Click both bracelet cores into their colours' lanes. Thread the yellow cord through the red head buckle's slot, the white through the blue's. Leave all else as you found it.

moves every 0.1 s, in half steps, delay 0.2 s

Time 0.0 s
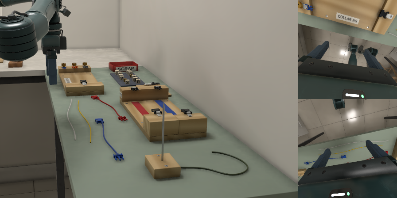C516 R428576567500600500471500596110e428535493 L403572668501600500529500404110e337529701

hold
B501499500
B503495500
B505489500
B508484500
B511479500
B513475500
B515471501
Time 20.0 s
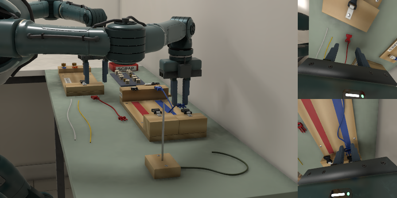C516 R522591559501600501596498528021e487536491 L455590624501600500590499543052e406532681

R503504492
R504500494
hold
hold
hold
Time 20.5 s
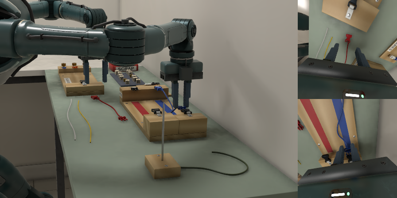C516 R522592557501600501596498528021e487537489 L455590624501600500590499543052e406532681

R500500496
R502500490
R503500485
R506500481
R505500479
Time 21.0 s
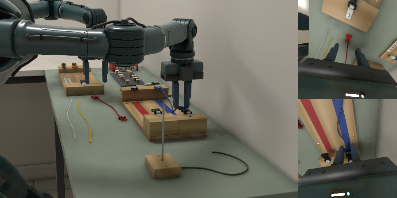C516 R523592555502600501596498528021e487537488 L455590624501600500590499543052e406532681

R504500482
R503500485
R505500484
R505500484
hold
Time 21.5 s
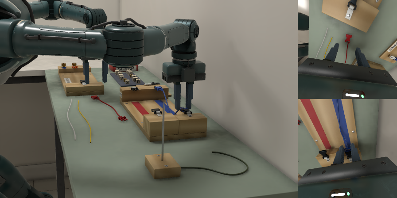C516 R524592553501600502596498529021e486537485 L455590625501600500590500543052e405532681

R504500489
R502500495
R500500500
R499500503 L500500500
hold
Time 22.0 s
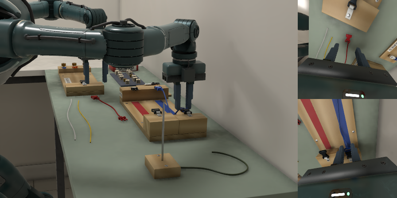C516 R524592553501600502596498528021e486537486 L455590624501600500590499543052e406532681

hold
hold
R499498503
R497498504
hold
hold
R498498505500500500523
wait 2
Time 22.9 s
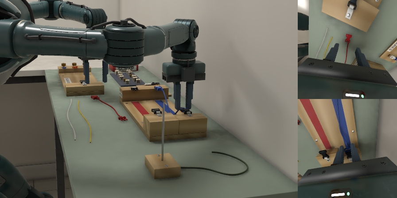C516 R524592553502600501596498528021e487537487 L455590624501600500590499543052e405532681

hold
hold
hold
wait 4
R501502497
hold
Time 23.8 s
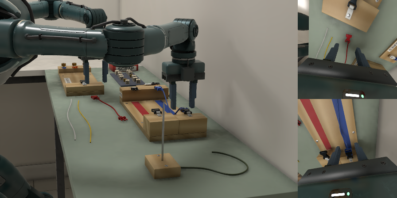C516 R523592554502600501596498528044e487537487 L455590624501600500590499543052e405532681

R499500498
hold
hold
R500488500500500500508
R498474501
R484458508500498500500
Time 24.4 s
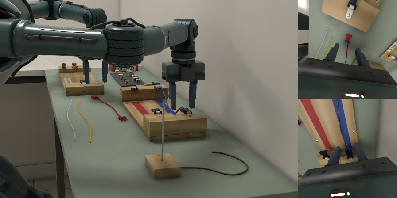C516 R523592553502600501596498528045e487536487 L455590624501600500590499543052e405532681

R463450516500496500500
R435466531500492500500
R412490543501490502500
R398506547499488503500
R397508548499488503500
